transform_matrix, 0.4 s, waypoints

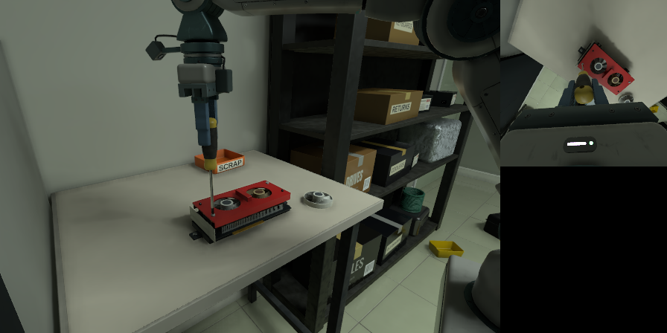R 575 243 218, -1 0 -100, 47 -88 0, 31. Base. Camera 229 559 332, 58 -74 -35, -78 -62 0
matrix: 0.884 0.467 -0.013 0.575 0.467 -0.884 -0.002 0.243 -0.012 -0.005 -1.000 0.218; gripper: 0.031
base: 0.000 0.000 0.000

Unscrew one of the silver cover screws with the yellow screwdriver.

matrix: 0.729 0.685 -0.014 0.573 0.685 -0.729 -0.007 0.245 -0.015 -0.005 -1.000 0.214; gripper: 0.000
